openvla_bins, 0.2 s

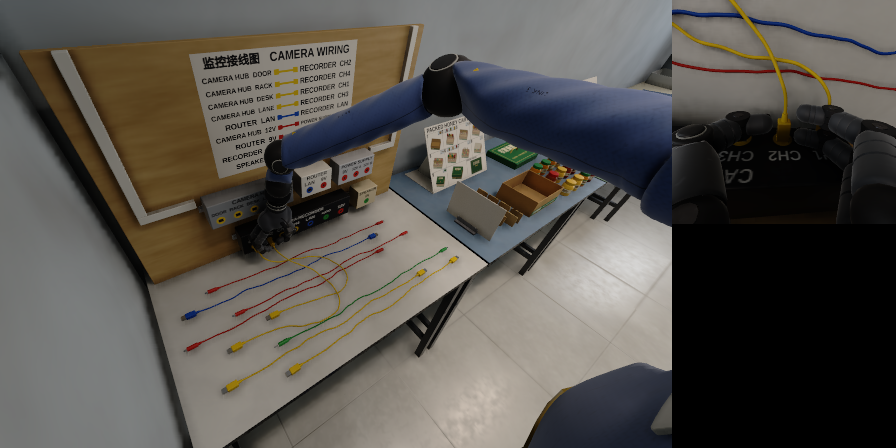R -218 73 1031, -21 70 68, -79 29 -54, 25, tips 0 -24 158, 15 23 160, -15 23 160. Base. Camera 822, 6 -73 -68

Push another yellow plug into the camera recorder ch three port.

130 122 121 128 127 127 40 128 128 128 128 128 128 128 128 128 128 128 128
